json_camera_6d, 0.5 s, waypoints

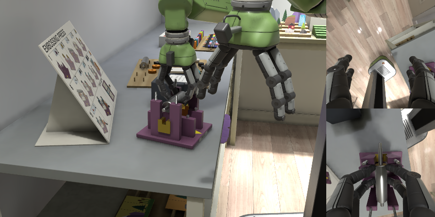R 43 -36 990, 5 89 45, 89 16 -42, 20, tips 18 -17 145, 18 18 145, -18 21 147, -18 -18 145. L 136 -16 622, 0 93 36, -75 -24 62, 126, tips 18 74 147, 18 -74 147, -18 -74 147, -18 74 147. Base. Camera 1229, 0 -93 -36
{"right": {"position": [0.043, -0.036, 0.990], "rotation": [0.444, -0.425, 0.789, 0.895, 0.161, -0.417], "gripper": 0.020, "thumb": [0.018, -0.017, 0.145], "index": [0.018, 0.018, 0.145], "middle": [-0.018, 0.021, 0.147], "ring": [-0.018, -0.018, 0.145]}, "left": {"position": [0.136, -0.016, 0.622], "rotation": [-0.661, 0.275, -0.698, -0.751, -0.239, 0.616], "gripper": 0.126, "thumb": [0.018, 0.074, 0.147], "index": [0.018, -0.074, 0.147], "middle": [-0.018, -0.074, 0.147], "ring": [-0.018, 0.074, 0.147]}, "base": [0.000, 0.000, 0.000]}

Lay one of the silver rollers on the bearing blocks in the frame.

{"right": {"position": [0.043, -0.011, 1.000], "rotation": [0.445, -0.415, 0.793, 0.895, 0.163, -0.416], "gripper": 0.004, "thumb": [0.018, 0.009, 0.132], "index": [0.018, -0.013, 0.131], "middle": [-0.018, -0.020, 0.121], "ring": [-0.018, 0.016, 0.127]}, "left": {"position": [0.136, -0.017, 0.622], "rotation": [-0.665, 0.270, -0.697, -0.747, -0.241, 0.620], "gripper": 0.126, "thumb": [0.018, 0.074, 0.147], "index": [0.018, -0.074, 0.147], "middle": [-0.018, -0.074, 0.147], "ring": [-0.018, 0.074, 0.147]}, "base": [0.000, 0.000, 0.000]}
